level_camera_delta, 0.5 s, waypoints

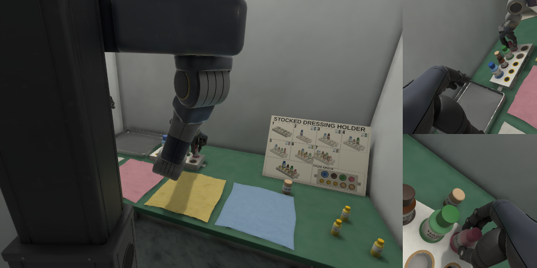R -14 474 985, 0 100 0, 41 0 91, 22, tips 16 28 124, 24 65 125, 6 64 125, -10 43 56, -22 41 50. L -450 253 913, 21 97 15, -78 26 -56, 96, tips 15 12 123, 21 -106 124, 4 -106 125, -13 -107 122, -28 -104 102. Base. Camera 541, 1 36 93, 100 -3 0

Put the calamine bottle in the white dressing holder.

R500507500500500500485t501515496i498490497m500493498r500500500l500500500 L500500500
